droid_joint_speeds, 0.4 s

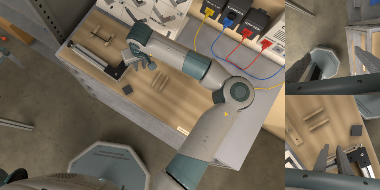R joints 92 32 -85 104 -87 95 42, 585 -129 941, 0 0 -100, -50 86 0, 22. L joints 91 64 -63 131 -71 111 -45, 421 331 1040, 0 0 -100, 91 -42 0, 128. Torso joints 639. Base. Camera 240 -182 1867, 24 2 -97, 15 -99 1

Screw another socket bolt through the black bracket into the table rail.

[0.00, 0.15, 0.00, -0.08, -0.01, 0.00, -2.13, 0.83, 0.00, 0.00, 0.00, 0.00, 0.00, 0.00, 0.00, 0.00, -0.001, 0.000, 0.000, 0.000]
